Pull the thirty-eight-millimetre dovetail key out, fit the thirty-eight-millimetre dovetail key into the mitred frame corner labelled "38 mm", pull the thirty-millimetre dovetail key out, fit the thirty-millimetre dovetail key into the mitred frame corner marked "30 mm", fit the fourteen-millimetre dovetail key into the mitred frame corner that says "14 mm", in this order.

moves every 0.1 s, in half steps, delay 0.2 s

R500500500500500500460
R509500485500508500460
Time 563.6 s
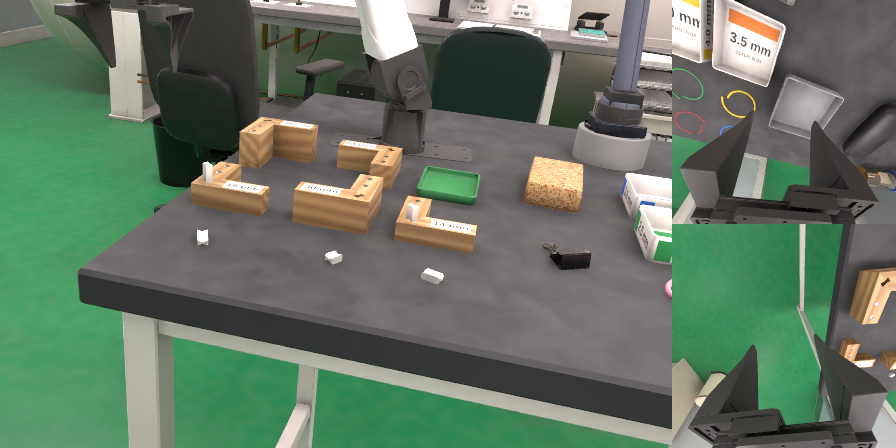C523 R443545466499600500599501485075 L664546382499600503599501486075

R521500465502520500460
R539502434502538502475
R557508405504554503500
R567512387502566502500
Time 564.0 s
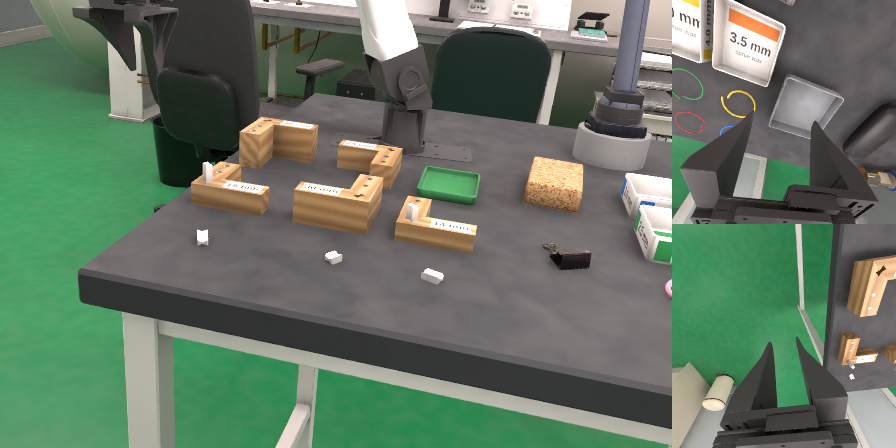C523 R445545462499600501597502477024 L664546382499600503599501486075

R570516379502570502500
R566520380501570504500
R559522387501564504500
R549526404501554504500
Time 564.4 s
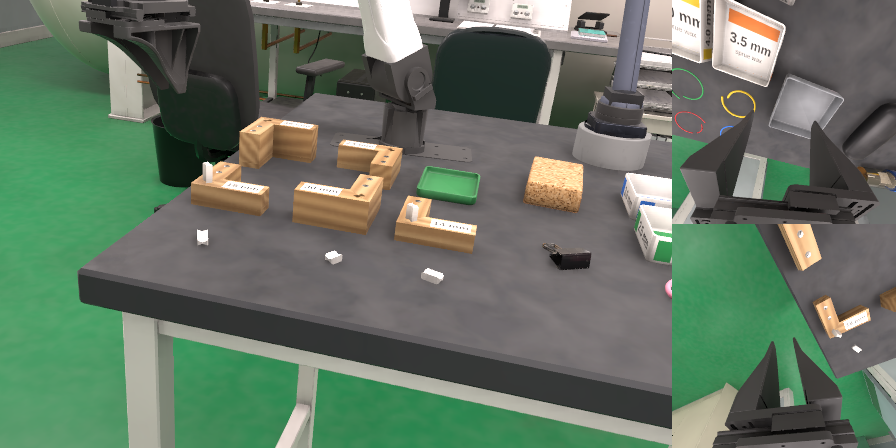C523 R458547442498600502579503439024 L664546382499600503599501486075

R544532423501544504500
R531536447502532502500
R519536467502520502500
R511532486
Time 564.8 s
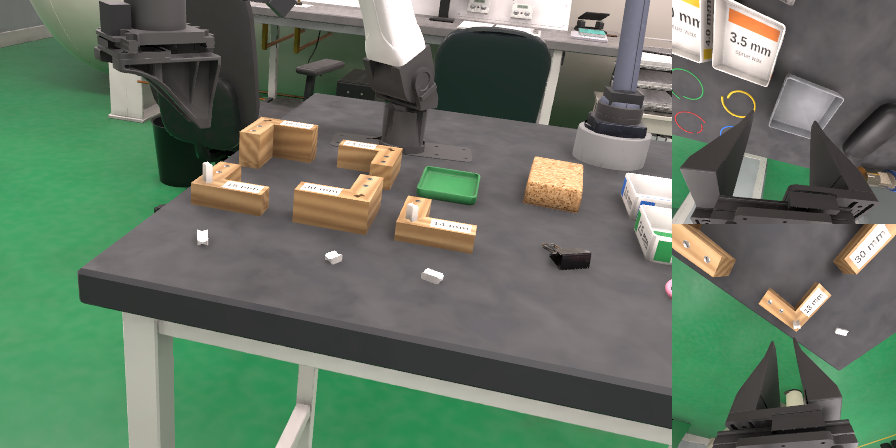C523 R468551425496600503554505416024 L664546382499600503599501486075

R507524497
hold
hold
hold
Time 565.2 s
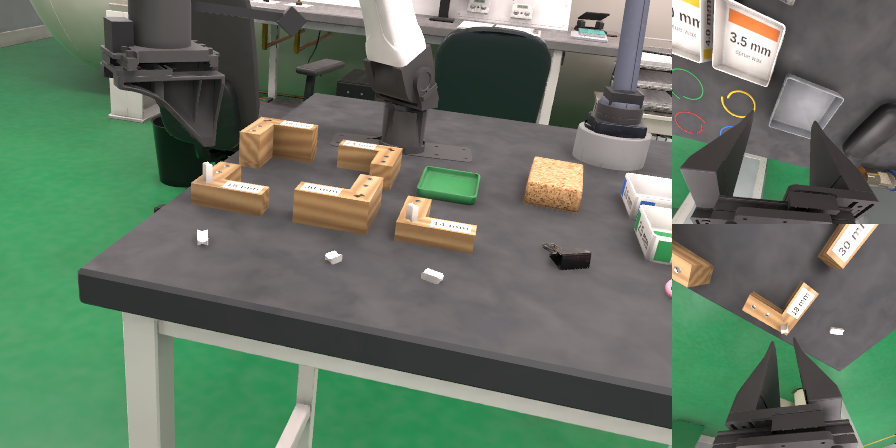C523 R469555422496600503549505413024 L664546382499600503599501486075

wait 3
R504520499502500500500
R509530498500500502500
R508542500
R506544503502500500500
R502530500
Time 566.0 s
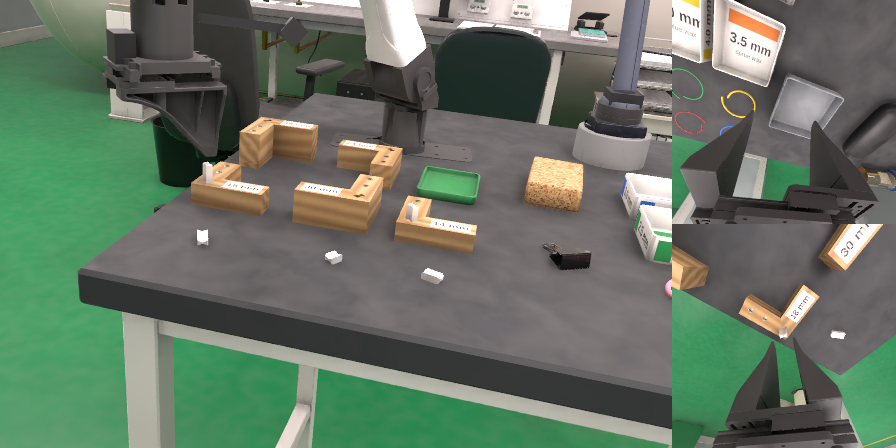C523 R470558422496600503549504413024 L664546382499600503599501486075

R500522500
R502516502504502499500
R504514503
hold
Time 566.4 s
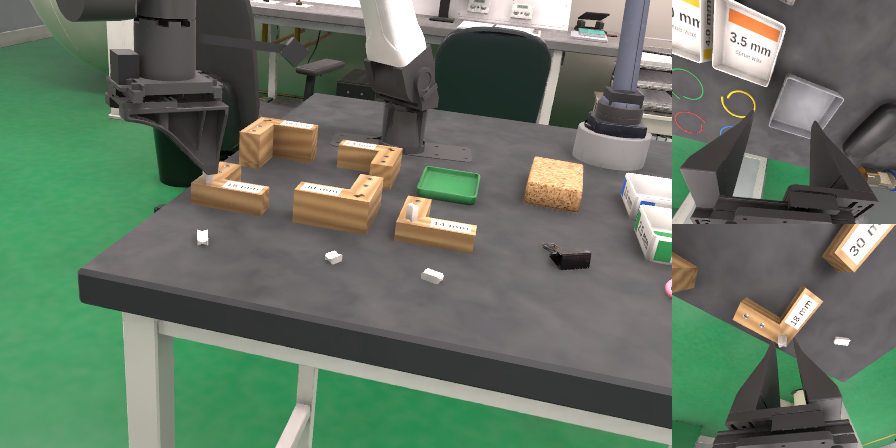C523 R470562422495600502549504413024 L664546382499600503599501486075

hold
R502508502502500498485
hold
hold
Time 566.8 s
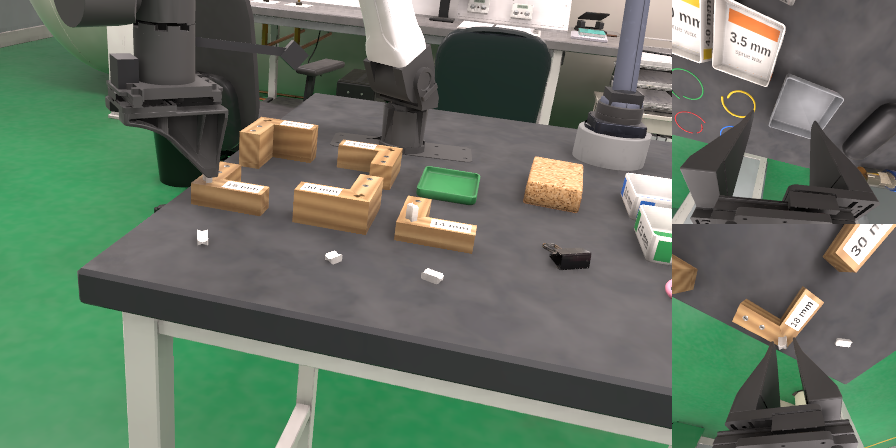C523 R470563422496600503549505413020 L664546382499600503599501486075

R504508501502500498497
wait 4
R501476496498500502500
R497446493495500505500
R495430493493500507500
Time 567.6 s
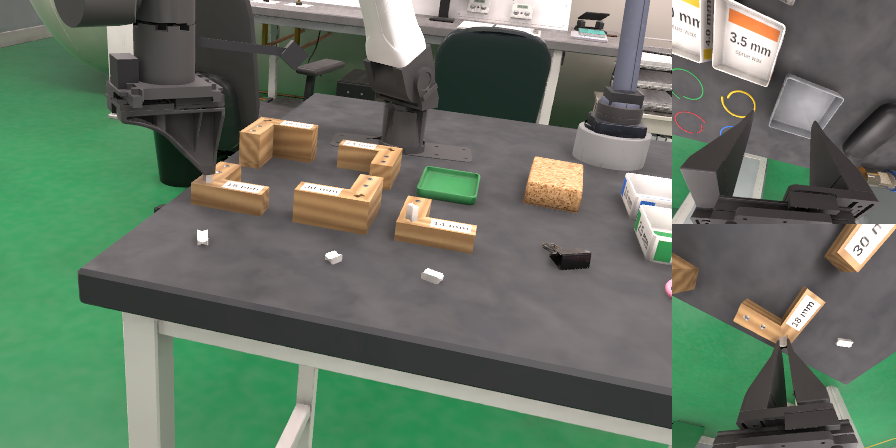C523 R470563422495600503549505413009 L664546382499600503599501486075

R497422493
R497422493
R497424495493500507500
hold
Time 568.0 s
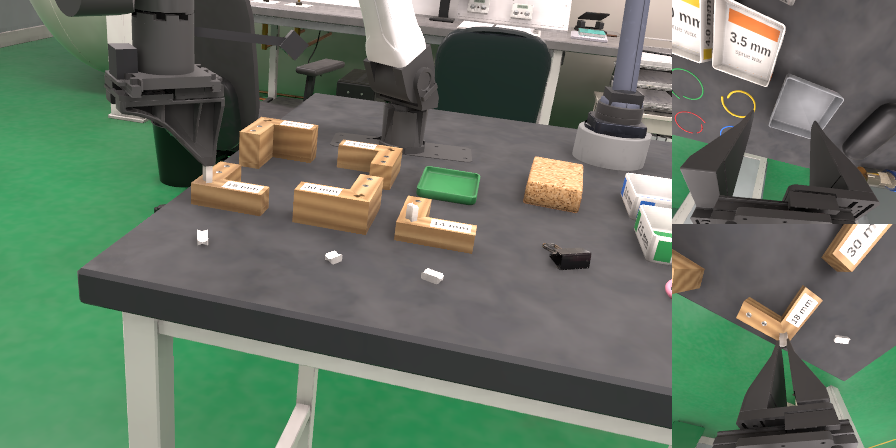C523 R470559422496600504549505413009 L664546382499600503599501486075

hold
hold
R500470498
R502474500497502504500
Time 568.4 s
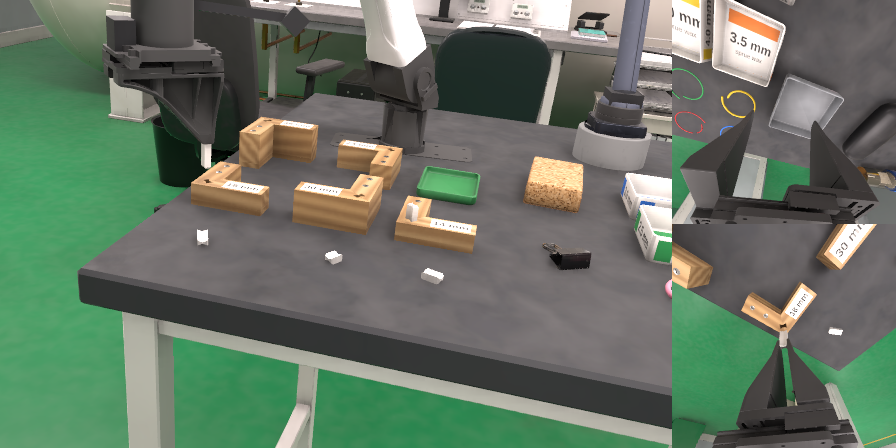C523 R470553422495600503549505413009 L664546382499600503599501486075

R503468515498514502500
R507462536498532502500
R512458563498560502500
R519464589498582502500
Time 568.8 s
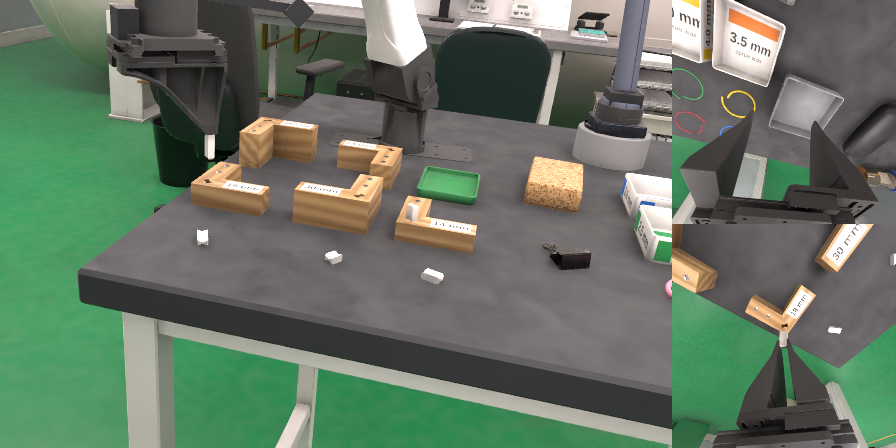C523 R470551424495600503544505410009 L664546382499600503599501486075

R524476605498596502500
R528488605496600501500
R529496603498600502500
R527502603497598504500
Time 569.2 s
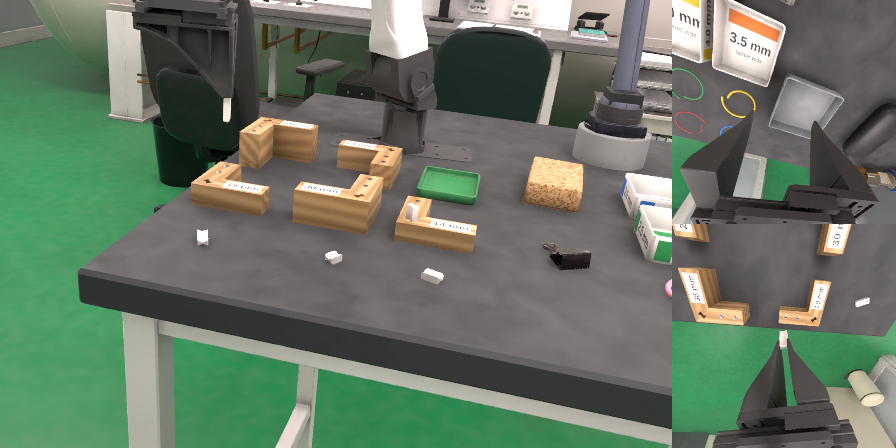C523 R473545439495600504493503400009 L664546382499600503599501486075

R526508599497592504500
R525512592497586504500
R521518580498574502500
R518524565498560502500
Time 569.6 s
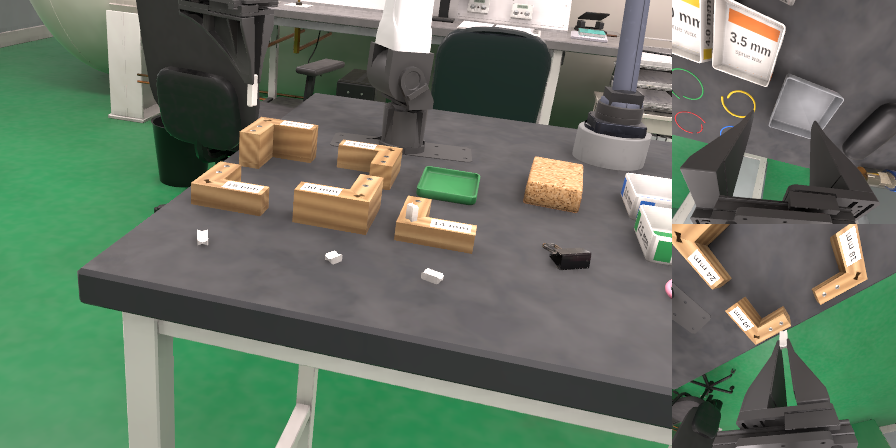C523 R478546458496600505437501423009 L664546382499600503599501486075

R514528545500542500500
R509526526500526500500
R504518511
R501510504
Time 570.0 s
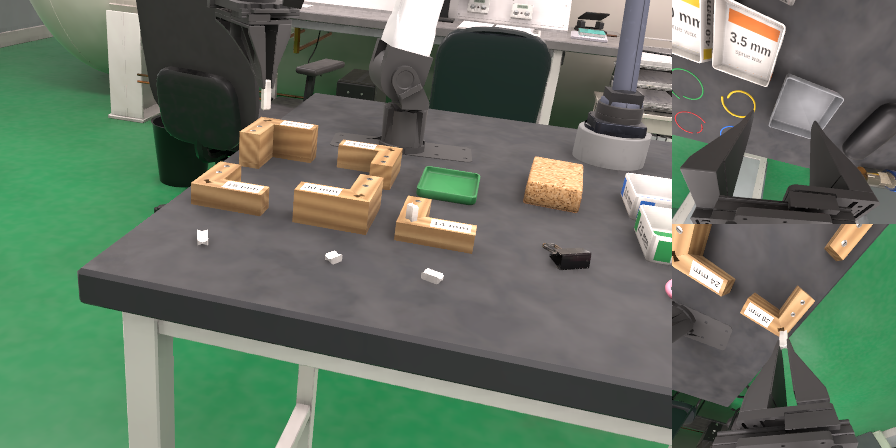C523 R481550469498600506414501449009 L664546382499600503599501486075

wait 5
R497500504500502502500
R495500503502502502500
R495500503502500502500
hold
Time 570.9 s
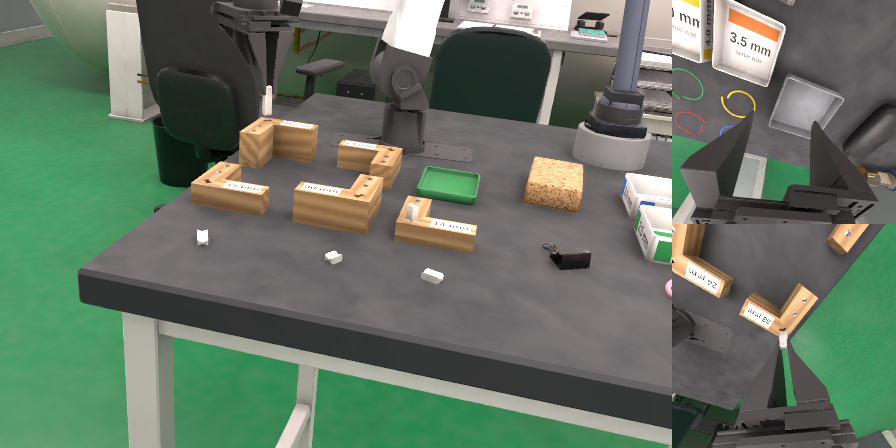C523 R481551470498600506413501452009 L664546382499600503599501486075

hold
hold
hold
hold
R496500499
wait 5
R500508502501500496500
R504516503502500490500
R504520501502500488500
R504516501502500490500
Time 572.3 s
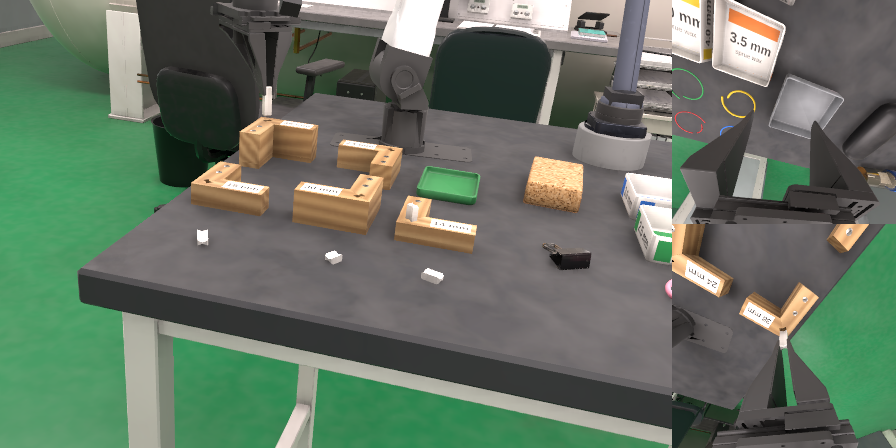C523 R481552470500600507413503451009 L664546382499600503599501486075

R502510502
hold
hold
hold
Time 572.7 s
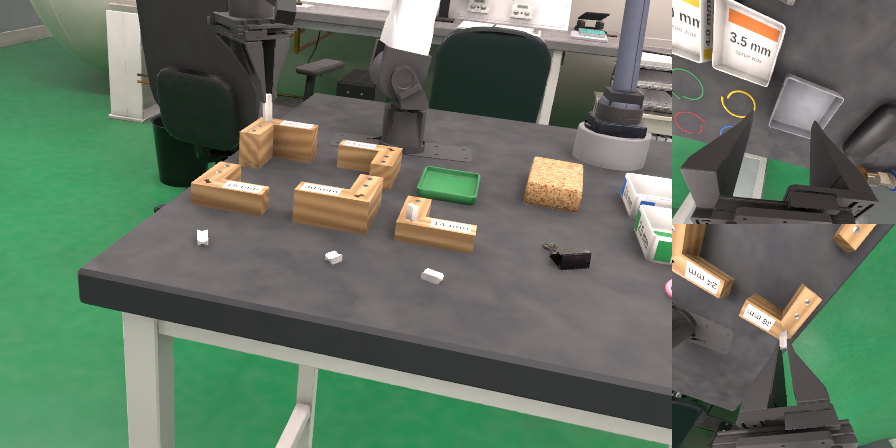C523 R481554470504600507413507452009 L664546382499600503599501486075

R504516501499500504500
R504526499498498512500
R506534501
R504534501497500504500
R504526499
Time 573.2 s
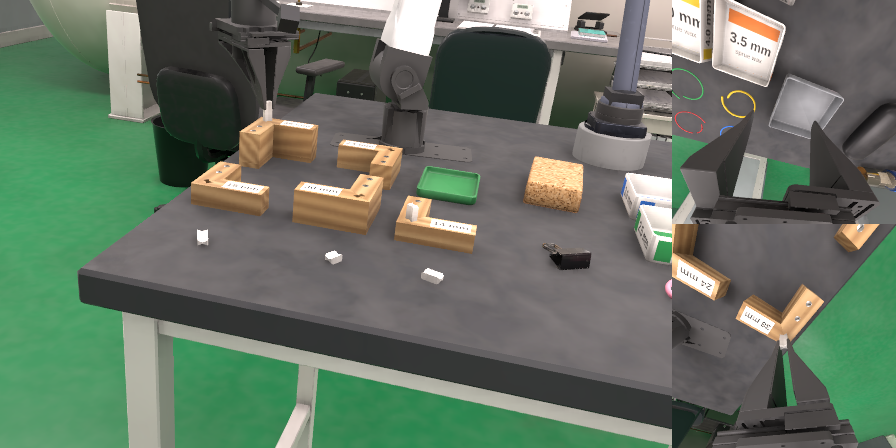C523 R481557470499600506413503451009 L664546382499600503599501486075

hold
R504514499
hold
R504514499498500498507
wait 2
